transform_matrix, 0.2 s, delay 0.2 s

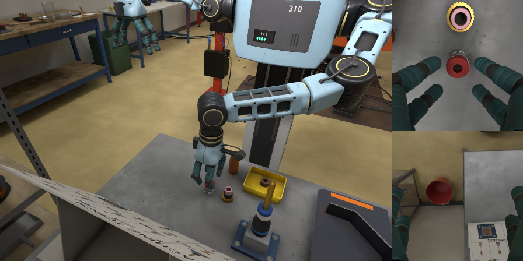R 365 -372 347, 0 0 -100, 0 100 0, 112, tips 19 -66 131, 19 66 131, -19 66 131, -19 -66 131. L 500 -47 60, 0 0 -100, 100 1 0, 34, tips 18 25 131, 19 -25 131, -19 -25 131, -19 26 131. Base. Camera 914 136 554, -71 -39 -59, -48 88 0
right matrix: -1.000 0.002 -0.001 0.365 0.002 1.000 0.002 -0.372 0.001 0.002 -1.000 0.347; gripper: 0.112; thumb: 0.019 -0.066 0.131; index: 0.019 0.066 0.131; middle: -0.019 0.066 0.131; ring: -0.019 -0.066 0.131
left matrix: -0.013 1.000 -0.002 0.500 1.000 0.013 0.003 -0.047 0.003 -0.002 -1.000 0.060; gripper: 0.034; thumb: 0.018 0.025 0.131; index: 0.019 -0.025 0.131; middle: -0.019 -0.025 0.131; ring: -0.019 0.026 0.131
base: 0.000 0.000 0.000

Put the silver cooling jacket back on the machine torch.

right matrix: -1.000 0.002 0.000 0.365 0.002 1.000 0.001 -0.372 0.000 0.001 -1.000 0.347
left matrix: -0.013 1.000 -0.002 0.500 1.000 0.013 0.003 -0.046 0.003 -0.002 -1.000 0.053; gripper: 0.029; thumb: 0.018 0.020 0.131; index: 0.019 -0.021 0.131; middle: -0.019 -0.020 0.131; ring: -0.019 0.021 0.131
